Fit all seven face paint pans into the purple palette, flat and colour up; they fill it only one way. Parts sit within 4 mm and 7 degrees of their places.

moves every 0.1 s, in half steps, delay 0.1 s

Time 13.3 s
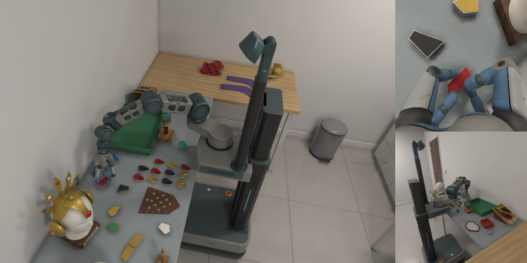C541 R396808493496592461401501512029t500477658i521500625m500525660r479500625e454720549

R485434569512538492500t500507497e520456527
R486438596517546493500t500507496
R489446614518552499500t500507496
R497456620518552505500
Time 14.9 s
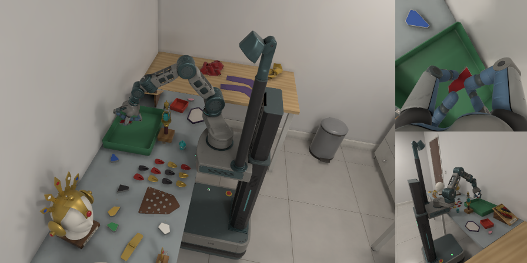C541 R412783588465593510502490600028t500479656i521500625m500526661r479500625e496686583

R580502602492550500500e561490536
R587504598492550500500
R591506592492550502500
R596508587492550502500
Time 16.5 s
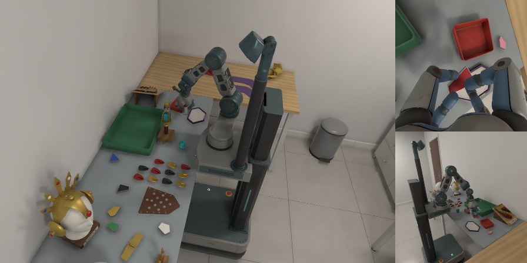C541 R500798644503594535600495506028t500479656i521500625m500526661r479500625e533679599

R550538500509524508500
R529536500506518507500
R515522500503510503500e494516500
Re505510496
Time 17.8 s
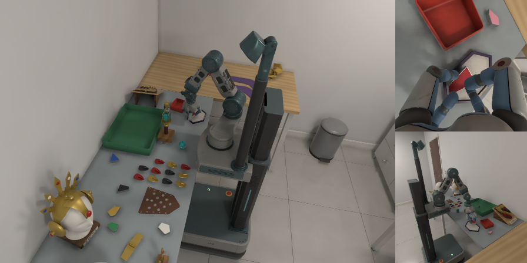C541 R509809646510592539599495486028t500479656i521500625m500526661r479500625e528685602

R504502499
R500502500500500500500
hold
hold
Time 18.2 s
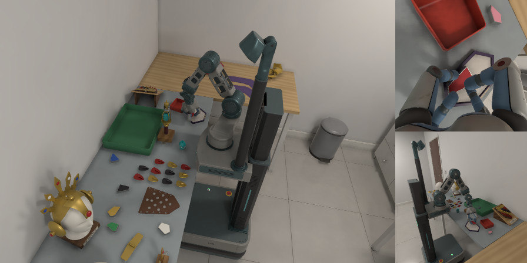C541 R509810646512592538599493484028t500479656i521500625m500526661r479500625e526687602

hold
R499500498
hold
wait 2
Rt500493502m500508500
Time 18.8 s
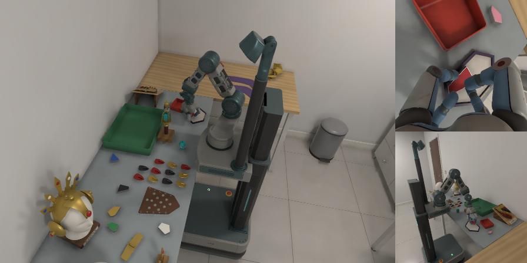C541 R509810646512592538599494484028t500479656i521500625m500526661r479500625e526687602

Rt500490503m500510500
Rt500488503
Rt500498501m500504499
Rt500505499m500499498
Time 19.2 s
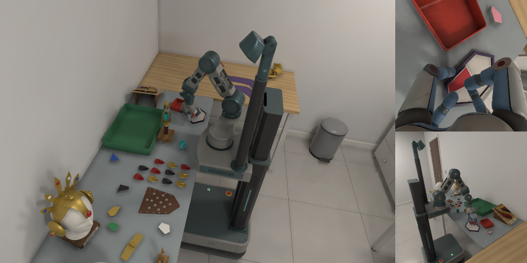C541 R509810646512592538599494484047t500469659i521500625m500535661r479500625e526687602

Rm500497497
Rt500504499
Rt500502499
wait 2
R500482500
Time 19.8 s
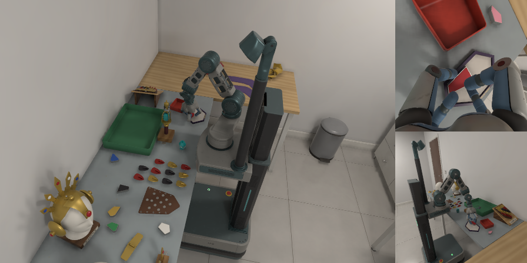C541 R509810646512592538599494484037t500476658i521500625m500532658r479500625e526687602

R500462500500498500500
R494442500499494502500
R482430501497490503500
R462422499495486504500
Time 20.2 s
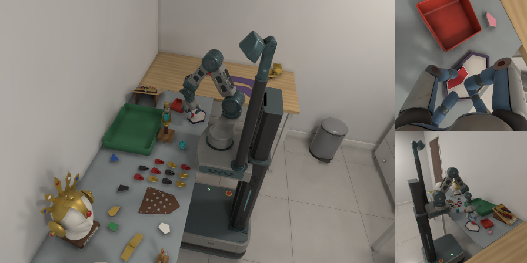C541 R508803646510592538599494487037t500476657i521500625m500532658r479500625e531682600

R440420495494484508500
R424428489493484512500
R416438485492482515500
R410448478492480517500
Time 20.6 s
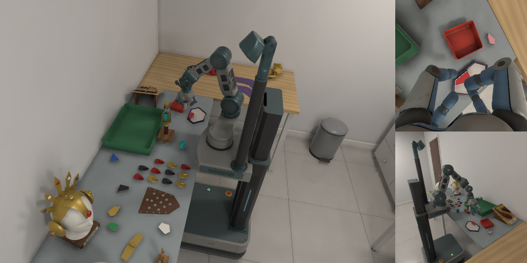C541 R497787644501594535600500498037t500476657i521500625m500532658r479500625e540676596

R407456473493480519500
R407462467491480519500
R407470460491480519500
R406474457494482514500
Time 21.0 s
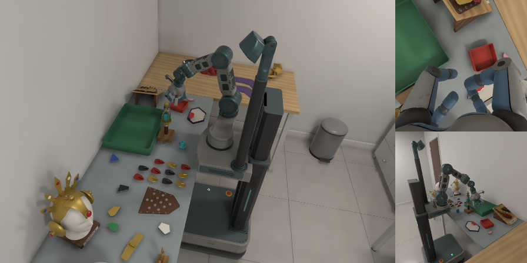C541 R477777639484595528598513512037t500476657i521500625m500532658r479500625e541674595

R406478450496484507500
R407484446499484504500e453510495
R410488441499484504500e452514493
R413490438499484502500e450514492
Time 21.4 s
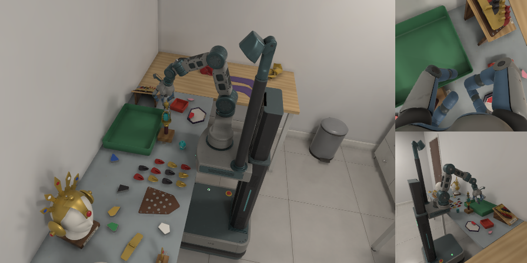C541 R457772628475594523595520523037t500476657i521500625m500532658r479500625e533675594

R416494433499482502500
R417500429497482503500
R422502425497484503500
R426504424499484502500
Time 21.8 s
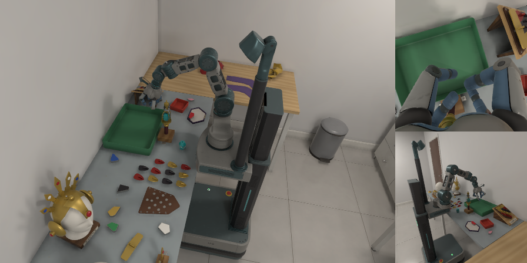C541 R439771614471594518591522535037t500476657i521500625m500532658r479500625e522678592

R427506421499484504500
R432510418499484502500
R437514414499484502500
R441518411499484502500
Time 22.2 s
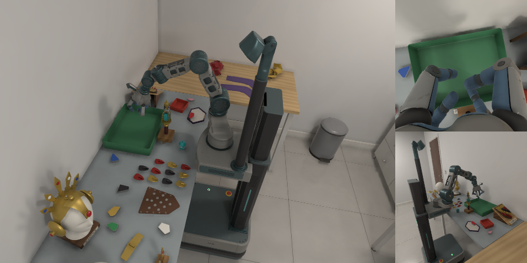C541 R424773597468594513586523545037t500476657i521500625m500532658r479500625e510681588

R445520410499484502500
R448524409501484498500e445526462
R452528406508486493500e437534448
R457532402514486490500
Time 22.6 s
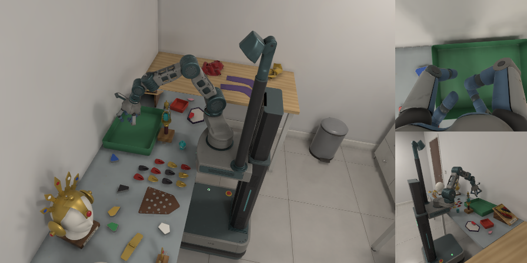C541 R412777578467594509581523554037t500476657i521500625m500532658r479500625e498685580

R461536401518486489500
R468542403518488491500
R473548406517488493500
R480554410515488494500
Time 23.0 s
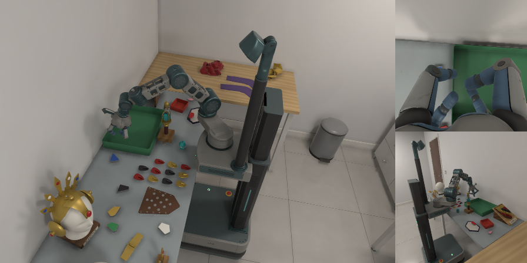C541 R404785558473595517576510564037t500476657i521500625m500532658r479500625e483693565

R487560418513488496500
R493562433512488499500
R498558451508488500500
R500552471504490501500
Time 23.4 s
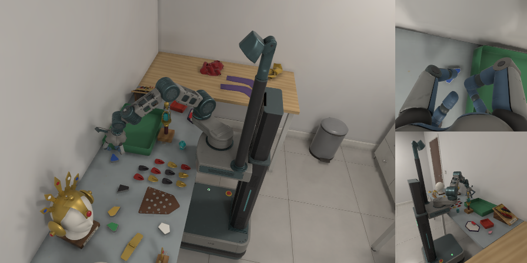C541 R401797540475594524570501571037t500476657i521500625m500532658r479500625e474701549

R500542485501494502500
R501524496
hold
R500500500
